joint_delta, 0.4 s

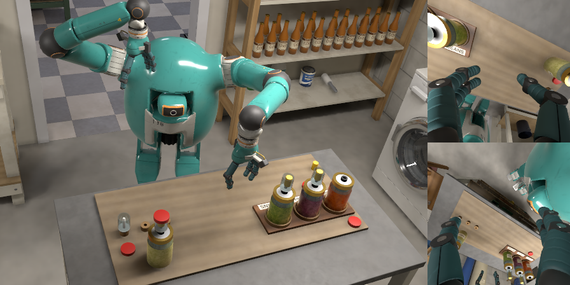R joints 130 60 -53 106 136 -115 -56, 284 -114 396, 0 0 -100, -85 53 0, 126, tips 0 -75 146, 12 74 147, -12 74 147. L joints 121 52 -92 55 -67 98 -22, 596 226 247, 0 -1 -100, 64 -77 1, 62, tips 0 40 146, 12 -39 146, -12 -39 147. Torso joints 462. Base. Camera 1677 14 1259, -77 8 -63, 3 99 10

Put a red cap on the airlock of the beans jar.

R499501500500500500499500 L498492499493502497522501t500501500i500499500m500499500 B500500500
